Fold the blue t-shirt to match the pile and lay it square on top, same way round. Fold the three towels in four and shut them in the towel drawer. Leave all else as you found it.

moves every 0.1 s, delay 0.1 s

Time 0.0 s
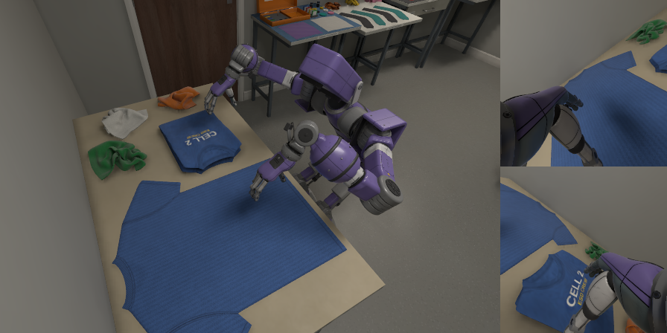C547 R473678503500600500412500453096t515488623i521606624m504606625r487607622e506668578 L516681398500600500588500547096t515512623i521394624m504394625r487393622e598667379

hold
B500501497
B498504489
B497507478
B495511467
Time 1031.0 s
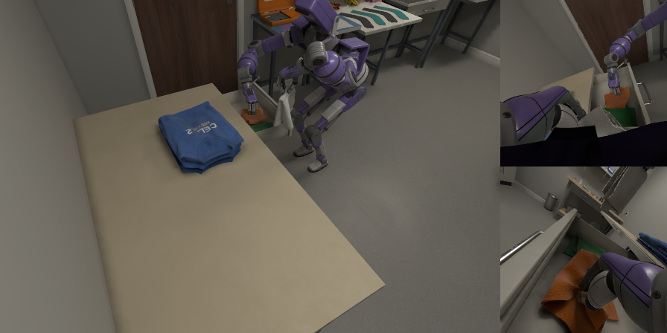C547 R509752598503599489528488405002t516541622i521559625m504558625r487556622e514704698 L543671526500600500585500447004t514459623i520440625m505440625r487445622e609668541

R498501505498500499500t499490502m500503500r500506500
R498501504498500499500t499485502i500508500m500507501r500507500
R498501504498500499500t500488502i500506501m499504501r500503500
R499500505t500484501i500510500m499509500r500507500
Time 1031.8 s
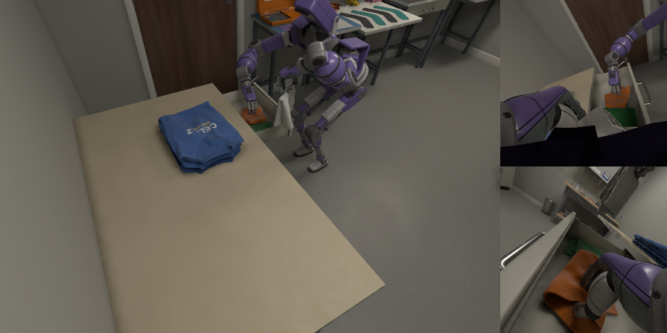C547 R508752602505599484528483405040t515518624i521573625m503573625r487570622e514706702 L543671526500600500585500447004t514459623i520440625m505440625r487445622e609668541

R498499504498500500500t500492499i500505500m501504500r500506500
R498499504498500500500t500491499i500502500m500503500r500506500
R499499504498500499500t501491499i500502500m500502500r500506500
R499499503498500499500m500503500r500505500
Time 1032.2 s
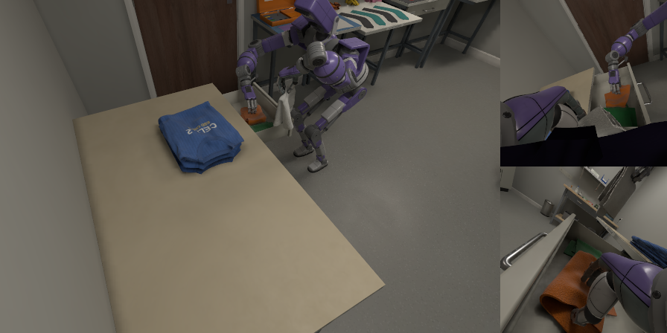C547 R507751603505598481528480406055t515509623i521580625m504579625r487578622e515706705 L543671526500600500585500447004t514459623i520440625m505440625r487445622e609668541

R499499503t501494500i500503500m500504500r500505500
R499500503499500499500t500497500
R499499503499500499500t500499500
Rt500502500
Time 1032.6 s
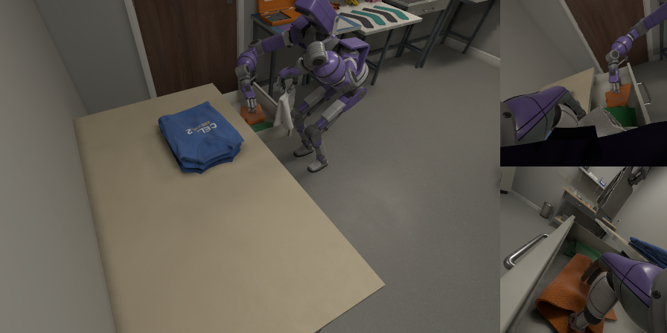C547 R507751604507598479527478406064t516503623i521583625m504583625r487583622e515707707 L543671526500600500585500447004t514459623i520440625m505440625r487445622e609668541

R500500500t500503501
Rt499503501
Rt499504501
hold
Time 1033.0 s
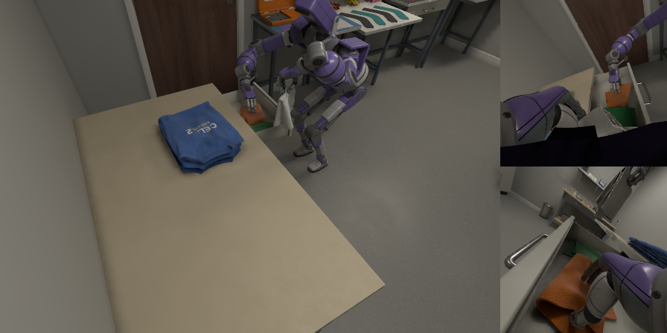C547 R507751605507598479527478406062t515506624i521583625m504584625r487584622e515707707 L543671526500600500585500447004t514459623i520440625m505440625r487445622e609668541

Rt500504500
Rt500503500
hold
Rt500502500
R500500500501500501500
R500499499504500502500
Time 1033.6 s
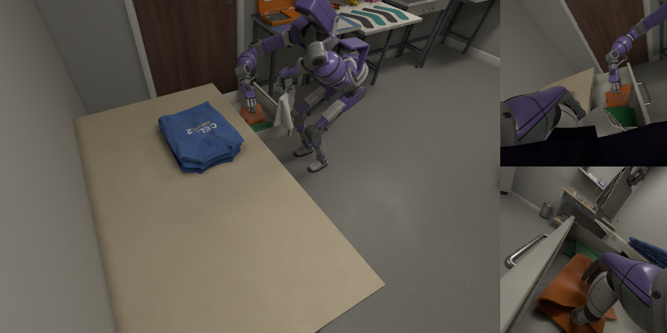C547 R507751605507598479527478406057t515511624i521583625m504584625r487584622e515707707 L543671526500600500585500447004t514459623i520440625m505440625r487445622e609668541

R501499499507500503500m500499500
R501499498510500503500r500499500
R500499499510500503500
R500499499509500503500
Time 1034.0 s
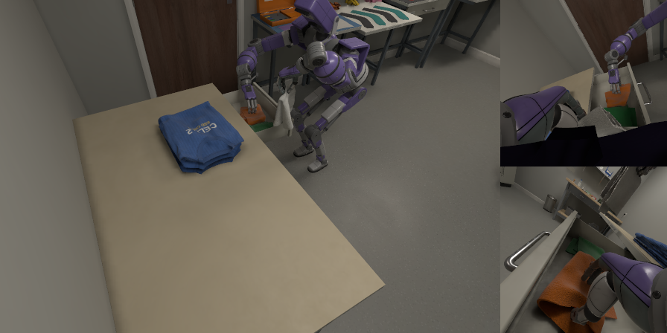C547 R507751604503599490528489405056t515511624i521583625m504583625r487583622e514704704 L543671526500600500585500447004t514459623i520440625m505440625r487445622e609668541

R500500500506500502500
Ri500499500
R500500500
hold
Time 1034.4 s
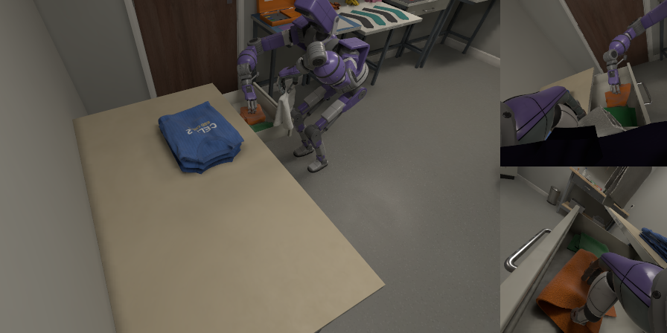C547 R507750605501600496528496404056t515511624i521582625m504583625r487583622e513702701 L543671526500600500585500447004t514459623i520440625m505440625r487445622e609668541

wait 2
R500501500
R500502500
hold
R500502500
hold
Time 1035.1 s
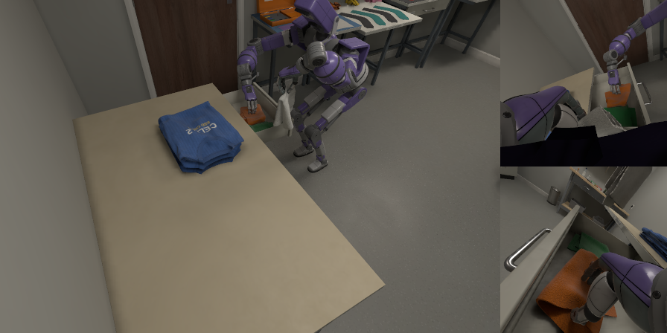C547 R507751604501600496528496404056t515511624i521582625m504583625r487583622e513702700 L543671526500600500585500447004t514459623i520440625m505440625r487445622e609668541

R500502499t500503500i500498500m500499500r500495500
Rt500510499i500494500m500497500r500494500
R501502499t501517498i500491499m500495499
R501502499t501517497i500490499m500494499r500496500
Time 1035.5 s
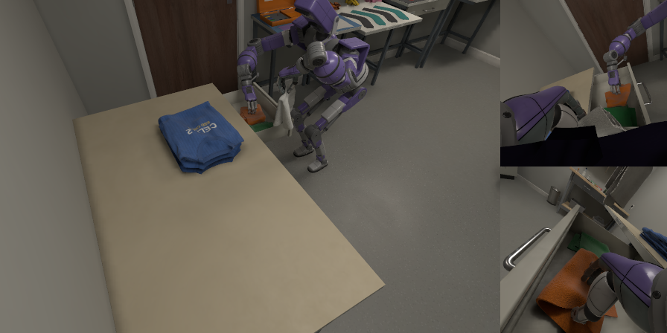C547 R507751604501600496528496404051t515515624i521580625m504581625r487579622e513702700 L543671526500600500585500447004t514459623i520440625m505440625r487445622e609668541

R501502498t501514497i500490499m500493499r500495500
Rt500508499m500494500r500494500
R500501499t500506499i500493499m500494500r500494500
R500501499t500502500i500496500r500495500
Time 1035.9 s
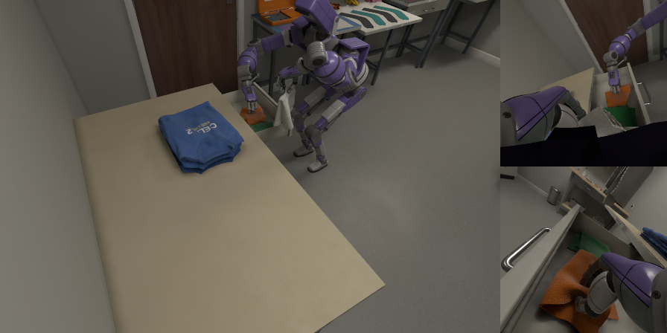C547 R507752603501600496528496404025t516532622i521569624m504574624r487573622e513703700 L543671526500600500585500447004t514459623i520440625m505440625r487445622e609668541

R500501498t500503500i500496500m500496500r500496500
Rt500500501i500498500r500496500
R500501499t500505499i500495499m500496500
R501501499t500503499i500496499r500497500
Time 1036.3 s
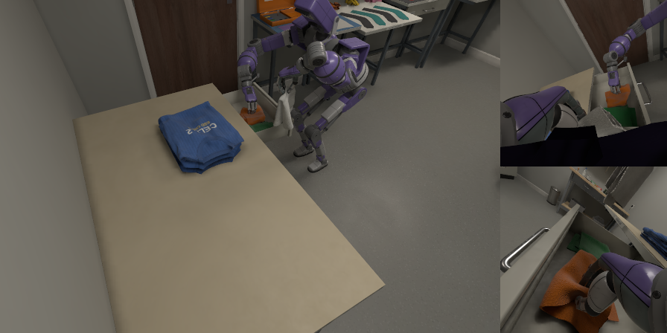C547 R507752603501600496528496404021t516532623i521566624m504570624r487567622e513703699 L543671526500600500585500447004t514459623i520440625m505440625r487445622e609668541

R501501498t501509498i500494499m500496500r500497500
Rt501509498i500494499
R500501498t501510497i500494499m500496499r500498500
R500501498t501510497i499493498m500496499r500497500
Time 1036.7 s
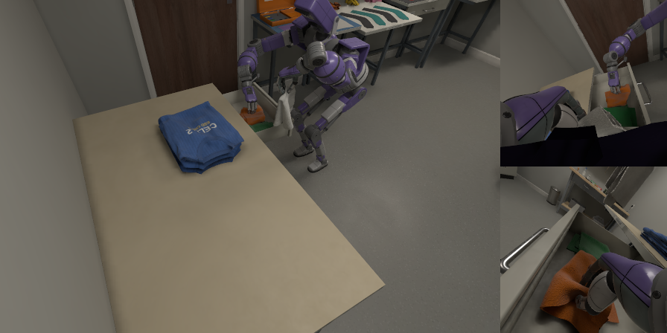C547 R507752602501600496528496404017t516534622i521564624m504567625r487564622e513703698 L543671526500600500585500447004t514459623i520440625m505440625r487445622e609668541

R501501498m500496499
R501501498t501510497i500493498
hold
R500501498i500493498m500497499r500498500
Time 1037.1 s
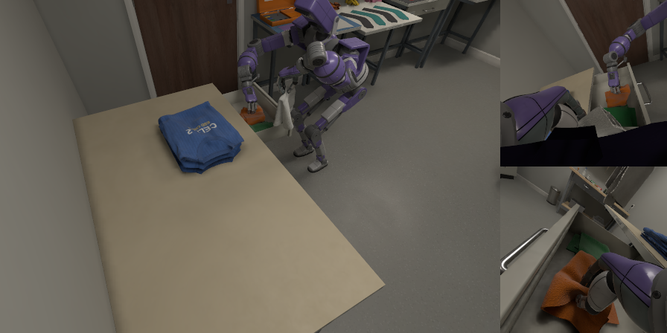C547 R507752602501600496528496404013t516535622i521563624m504564624r487562622e513703698 L543671526500600500585500447004t514459623i520440625m505440625r487445622e609668541

R500501498t501511497
R501501498
R501501498
Ri500492498
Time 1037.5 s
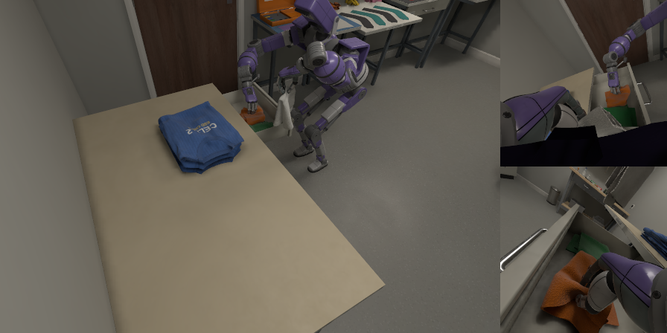C547 R508752601501600496528496404012t516536623i521563624m504563624r487561622e513703697 L543671526500600500585500447004t514459623i520440625m505440625r487445622e609668541

R500501498
R500501498m500497499r500498499
Rt501511496
hold
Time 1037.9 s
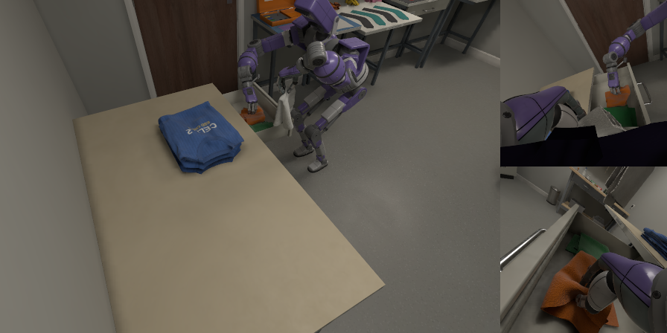C547 R508752600501600496528496404012t516536623i521562624m504563624r487561622e513703697 L543671526500600500585500447004t514459623i520440625m505440625r487445622e609668541

Ri499492498
hold
Rm500497500
hold
Rt501512496
Ri500491498m500496499
R500500500r500498500
R500499500t502516495i500489497m500495499
R500498500t502517494m500495498
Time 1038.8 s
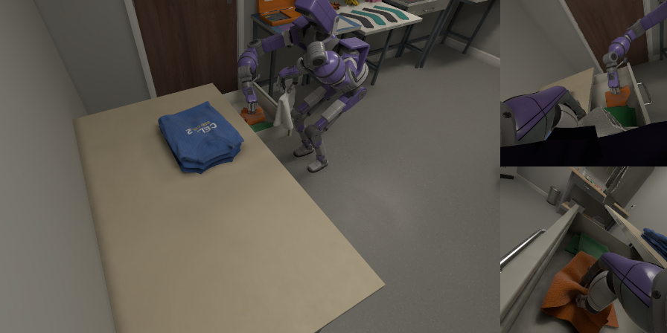C547 R508751600501600496528496404011t515535623i521561625m504562625r487559622e513703696 L543671526500600500585500447004t514459623i520440625m505440625r487445622e609668541

R500497500i499489496r501498500
R500495500t502517494i499488496m501495498r501497500
R500494500
R500494500
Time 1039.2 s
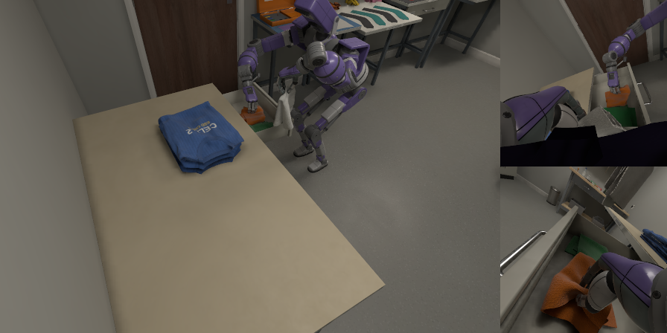C547 R508750600501600496528496404010t515536623i520561625m504561625r488558622e513702697 L543671526500600500585500447004t514459623i520440625m505440625r487445622e609668541

R500493500t502518493m500495498r500498499
R500493500
R500495500
hold
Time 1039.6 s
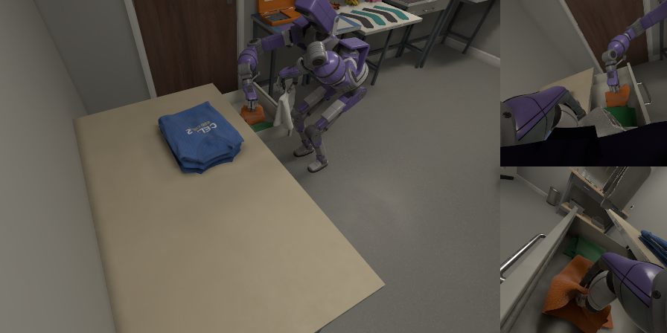C547 R508748600501600496528496404009t515536623i520561625m504561625r488558622e513701697 L543671526500600500585500447004t514459623i520440625m505440625r487445622e609668541

hold
R500499499
R500496497
R500492495500499500500
R501486491501498500500
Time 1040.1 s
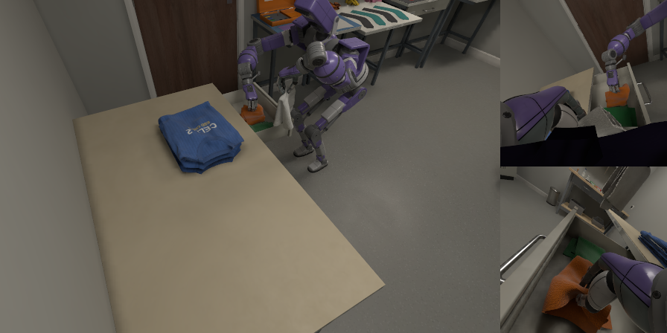C547 R508747600501600496528496404009t515536623i520561625m504561625r488558622e513701696 L543671526500600500585500447004t514459623i520440625m505440625r487445622e609668541

R502482489501498500500
R502479488501497501500
R502479488501497501500
R502479488502497500500
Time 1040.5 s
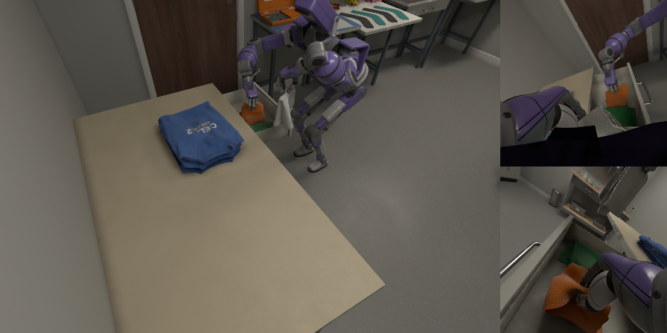C547 R508741597501600497530497405009t515536623i520561625m504561624r488558622e512697691 L543671526500600500585500447004t514459623i520440625m505440625r487445622e609668541

R502480489502498500500
R501479490501498501500
R502479490501498501500e500485486
R502479490501497500500e500484486
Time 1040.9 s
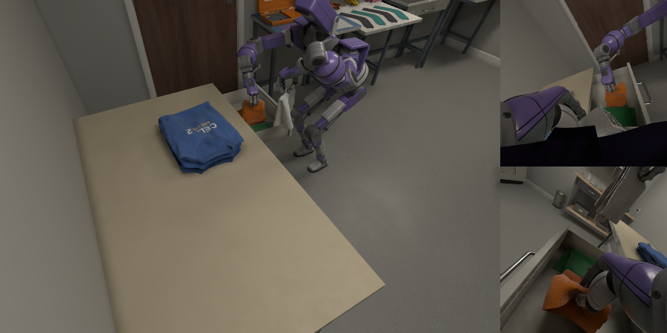C547 R509731591500600500534500406009t516536623i520561625m504561624r488558622e512693685 L543671526500600500585500447004t514459623i520440625m505440625r487445622e609668541

R502479489501497500500
R502479490501497500500
R502478490501497501500
R502478490501497501500
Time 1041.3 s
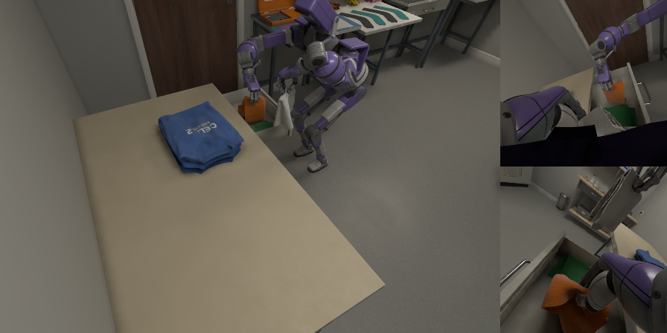C547 R510723587500600501538501408009t516536623i520561625m504561624r488557622e512687679 L543671526500600500585500447004t514459623i520440625m505440625r487445622e609668541

R502479491501497500500
R502478491500497500500
R502479492501497501500
R501482493
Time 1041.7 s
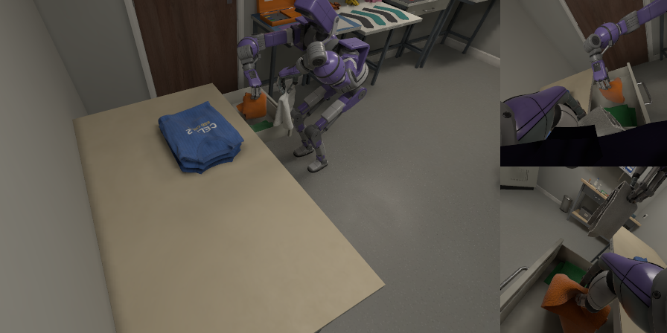C547 R511715584499600502542502409009t516536623i520561625m504561624r488557622e514682673 L543671526500600500585500447004t514459623i520440625m505440625r487445622e609668541

R502487494
R500493497500499500500
hold
hold
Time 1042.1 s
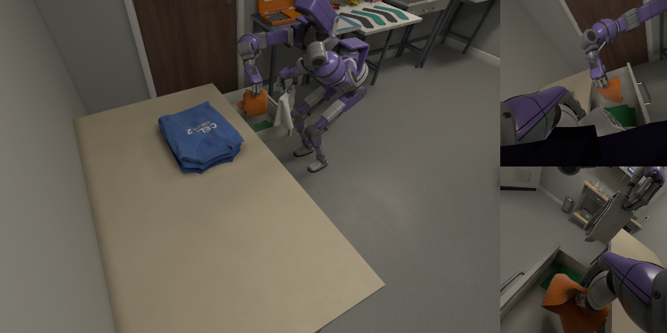C547 R511708581498600503544503410009t517536623i520561625m504561624r488557622e515678669 L543671526500600500585500447004t514459623i520440625m505440625r487445622e609668541

hold
hold
hold
hold
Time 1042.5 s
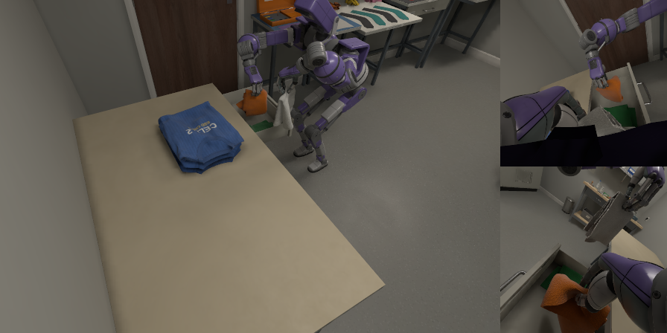C547 R511708581498600503545503411009t517536623i520561625m504561624r488557622e515678669 L543671526500600500585500447004t514459623i520440625m505440625r487445622e609668541

hold
hold
hold
hold
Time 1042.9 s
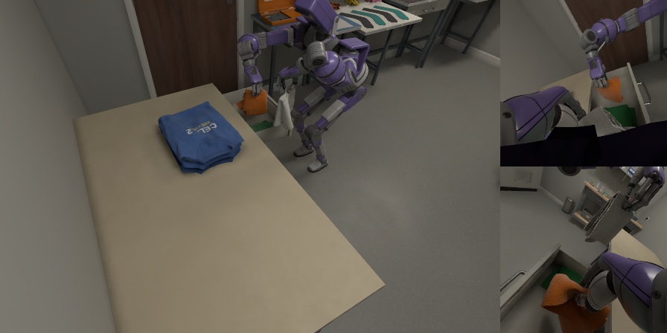C547 R511708581498600503545503411009t517536623i520561625m504561624r488557622e515678669 L543671526500600500585500447004t514459623i520440625m505440625r487445622e609668541

hold
hold
hold
hold
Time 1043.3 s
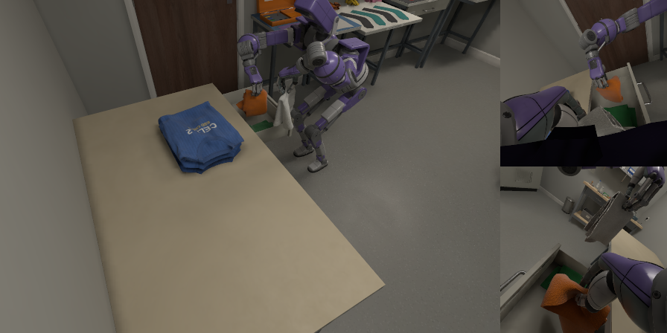C547 R511708581498600503545503411009t517536623i520561625m504561624r488557622e515678669 L543671526500600500585500447004t514459623i520440625m505440625r487445622e609668541

hold
hold
hold
hold
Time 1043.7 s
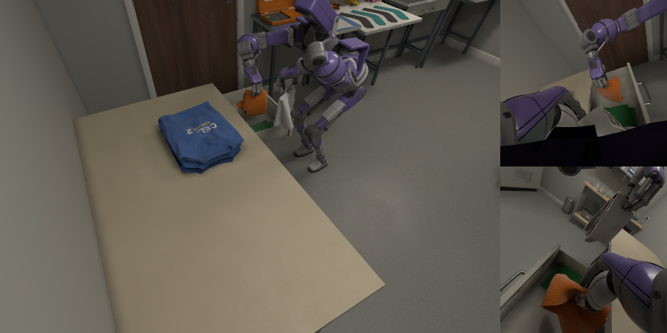C547 R511708581498600503544503411009t517536623i520561625m504561624r488557622e515678669 L543671526500600500585500447004t514459623i520440625m505440625r487445622e609668541

R500504500
R500509500
R499516501
R499520502499500499500
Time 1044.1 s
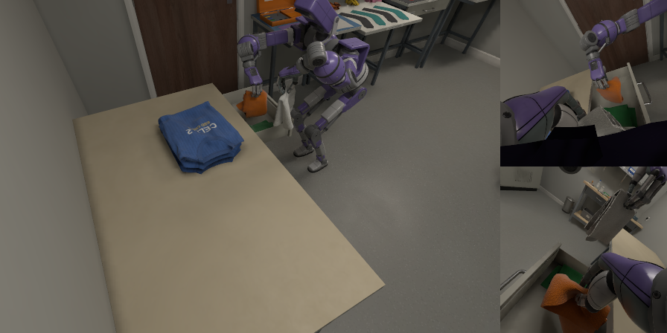C547 R511711581498600503544503410009t517536623i520561625m504561624r488557622e515679669 L543671526500600500585500447004t514459623i520440625m505440625r487445622e609668541

R498522503e498511507
R497522503
R497521504499500500500
R497521506499500499500
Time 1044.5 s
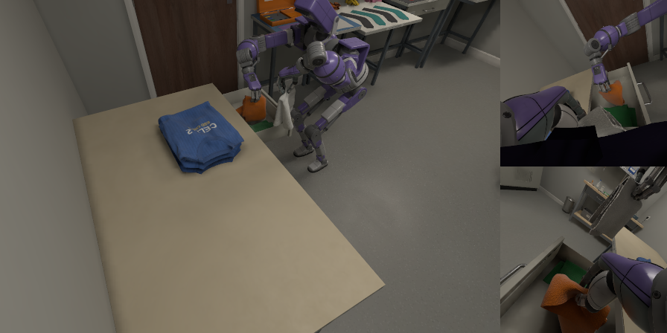C547 R510720582499600502544502410009t517537623i520561625m504561624r488557622e515683671 L543671526500600500585500447004t514459623i520440625m505440625r487445622e609668541

R496520508498500499500
R495519508
R494518511498500499500
R493516513498500499500
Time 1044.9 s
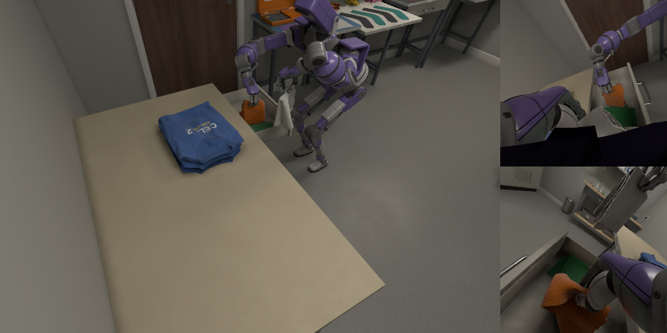C547 R508728585500600500544500410009t517537623i520561625m504561624r488557622e514689675 L543671526500600500585500447004t514459623i520440625m505440625r487445622e609668541

R491514516497500499500
R491512517498500499500
R491510518498500498500
R490508517498500498500e497504518
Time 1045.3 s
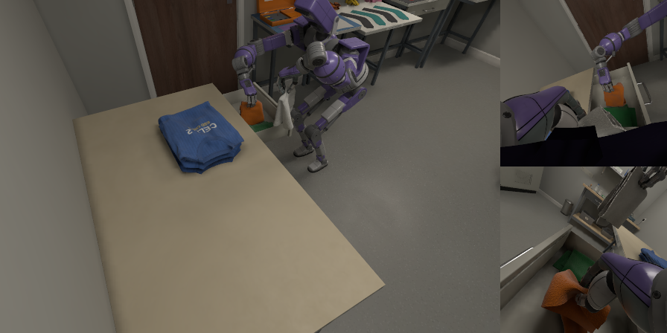C547 R505733592502600496544496410009t517537623i520561625m504561624r488557622e513694682 L543671526500600500585500447004t514459623i520440625m505440625r487445622e609668541

R491506515
R494504511499500500500
R497502506
hold
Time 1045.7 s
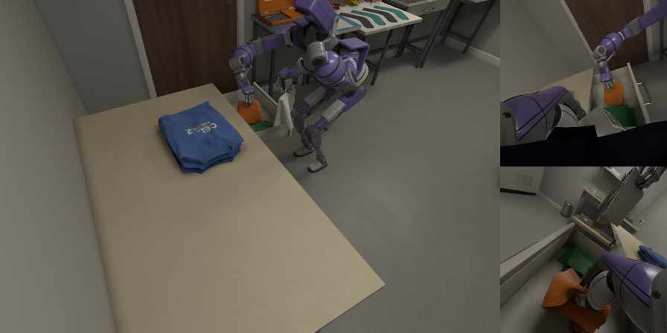C547 R502736597503600494544493411009t517537623i520561625m504561624r488557622e512696688 L543671526500600500585500447004t514459623i520440625m505440625r487445622e609668541

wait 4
Rt500515495i500489497r500499500
Rt499506498i500494498m500499500r500502500
Rt499496501i500500499m500502501r500506500
Rt498493501i500503500m500503501r500507499
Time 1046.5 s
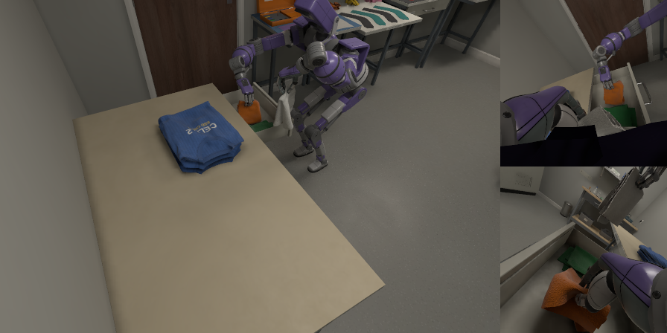C547 R502736597503600494544493411011t517536623i521562626m504561625r487559622e512696689 L543671526500600500585500447004t514459623i520440625m505440625r487445622e609668541

Rt498494501m500503500
Rt499496500i501502500r500502500
hold
Rt500500499
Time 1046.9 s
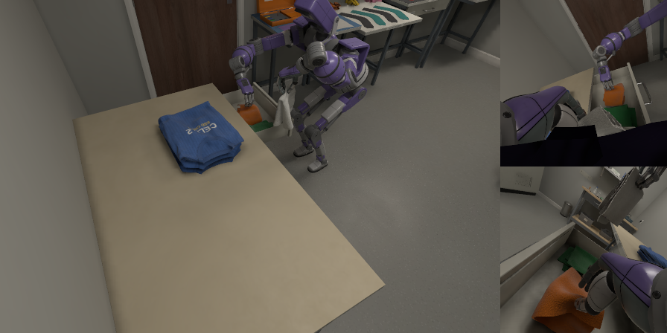C547 R502736597503600494544493411020t515529624i521564626m504565625r487565621e512696689 L543671526500600500585500447004t514459623i520440625m505440625r487445622e609668541

Rt500501500i500499500m500499500
hold
hold
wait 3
R500501503499501500500t500499500i500502500m500502500r500501500
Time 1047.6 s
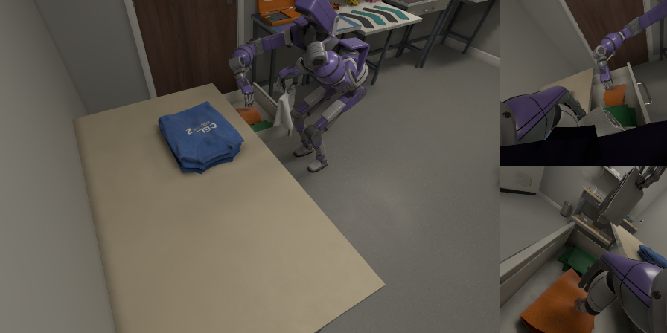C547 R502736597503600494544493411019t515529624i521564625m504564625r487565622e512696689 L543671526500600500585500447004t514459623i520440625m505440625r487445622e609668541

R499502507499503499500t500497500i500503500m500503500r500503500
R498504511499504499500t500496500i500504500m500504500r500504500
R497506512498505499500
R497507512498505500500t500495500i500505500m500505500r500504500
